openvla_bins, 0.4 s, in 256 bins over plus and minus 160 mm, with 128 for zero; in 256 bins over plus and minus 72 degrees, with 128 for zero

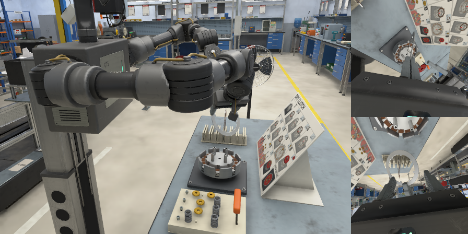R 177 -22 952, -8 41 91, -99 7 -12, 74. L 193 -56 1046, 19 97 -18, 42 -24 -87, 1. Base. Camera 575, -2 -93 -36

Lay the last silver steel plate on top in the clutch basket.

128 128 128 128 128 128 172 110 132 131 115 156 125 0 128 128 128
